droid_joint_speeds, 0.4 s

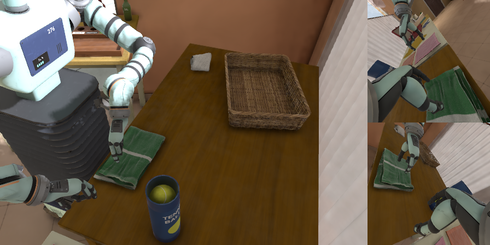R joints 19 98 -26 111 126 -38 -25, 455 -371 905, 8 7 -99, 73 67 10, 36, tips 12 6 105, 13 72 105, 5 36 62. L joints 74 14 -64 89 71 -69 35, 440 -168 862, 4 -4 -100, -35 94 -5, 36, tips 13 -6 104, 13 -73 105, 5 -36 62. Torso joints 215. Base. Camera 815 -592 1514, -24 67 -70, 94 34 0

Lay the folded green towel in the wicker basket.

[0.11, 0.11, -0.29, 0.40, -1.13, 0.47, 1.16, 0.55, 0.000, 0.000, 0.000, 0.000, 0.000, 0.000, 0.000, 0.000, 0.000, -0.29, 0.21, -0.01, 0.60, -0.58, -0.46, 1.08, 0.54, 0.000, 0.000, 0.000, 0.000, 0.000, 0.000, 0.000, 0.000, 0.000, 0.000, 0.000, 0.000, 0.000]
